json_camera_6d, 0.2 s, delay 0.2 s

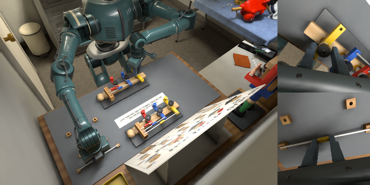R -174 281 779, -2 60 80, 82 -45 35, 25. L -10 -118 994, -2 59 81, -46 71 -53, 33. Base. Camera 1699, 2 -59 -80
{"right": {"position": [-0.174, 0.281, 0.779], "rotation": [-0.570, -0.664, 0.483, 0.821, -0.449, 0.352], "gripper": 0.025}, "left": {"position": [-0.010, -0.118, 0.994], "rotation": [0.887, 0.382, -0.258, -0.461, 0.711, -0.531], "gripper": 0.033}, "base": [0.000, 0.000, 0.000]}

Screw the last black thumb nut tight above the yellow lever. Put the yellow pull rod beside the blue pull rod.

{"right": {"position": [-0.174, 0.282, 0.780], "rotation": [-0.571, -0.665, 0.482, 0.821, -0.451, 0.350], "gripper": 0.000}, "left": {"position": [-0.010, -0.116, 0.993], "rotation": [0.139, 0.798, -0.586, -0.990, 0.101, -0.097], "gripper": 0.000}, "base": [0.000, 0.000, 0.000]}
